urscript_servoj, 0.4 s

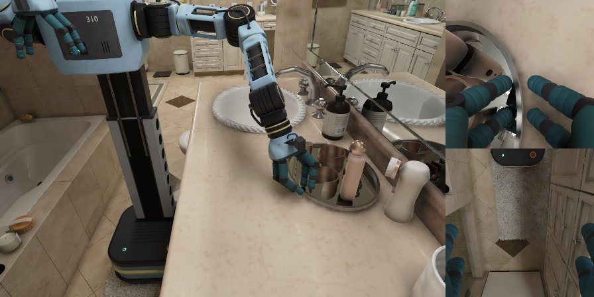R joints 153 8 -119 97 -28 78 154, 345 16 1288, 0 0 -100, 0 100 0, 112, tips 19 -66 131, 19 66 131, -19 66 131, -19 -66 131. L joints 88 72 -114 71 -110 43 -59, 537 608 987, 40 35 -85, 34 -92 -21, 14, tips 19 15 131, 19 -15 131, -19 -15 131, -19 15 131. Torso joints 819. Camera 1031 431 1420, -84 -1 -54, 1 100 -5
servoj([2.6684, 0.1429, -2.0787, 1.6894, -0.4874, 1.3573, 2.6823]) # right
rq_move(0) # right
set_thumb([0.019, -0.066, 0.131]) # right
set_index([0.019, 0.066, 0.131]) # right
set_middle([-0.019, 0.066, 0.131]) # right
set_ring([-0.019, -0.066, 0.131]) # right
servoj([1.5376, 1.2587, -1.9898, 1.2402, -1.9254, 0.7533, -1.0221]) # left
rq_move(224) # left
set_thumb([0.019, 0.015, 0.131]) # left
set_index([0.019, -0.015, 0.131]) # left
set_middle([-0.019, -0.015, 0.131]) # left
set_ring([-0.019, 0.015, 0.131]) # left
set_torso([0.819])

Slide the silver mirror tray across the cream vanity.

servoj([1.5371, 1.2577, -1.9902, 1.2392, -1.9264, 0.7527, -1.0213]) # left
rq_move(255) # left
set_thumb([0.019, 0.007, 0.131]) # left
set_index([0.019, -0.008, 0.131]) # left
set_ring([-0.019, 0.008, 0.131]) # left
